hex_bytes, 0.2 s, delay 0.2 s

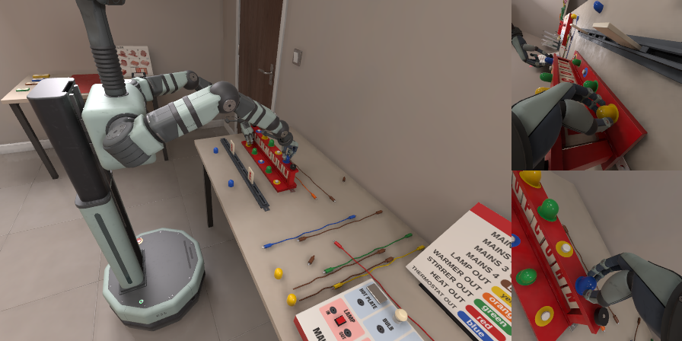R 185 579 895, 1 100 0, 72 -1 69, 20, tips 9 21 104, 21 54 106, 6 55 106, -8 36 47. L 4 675 1183, 24 97 11, -40 -1 92, 21, tips 14 -21 105, 21 -55 105, 4 -53 106, -9 -36 47. Base. Camera 714, 4 60 80, 100 -7 0

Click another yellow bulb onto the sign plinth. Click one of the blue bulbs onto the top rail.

7F07EC6FD80080080089580E7B980080C87E7E77FE8587F48007EC83C7F980877D80080080082E7E686F7F47F47B37FF80C7727F47FA809835800800800
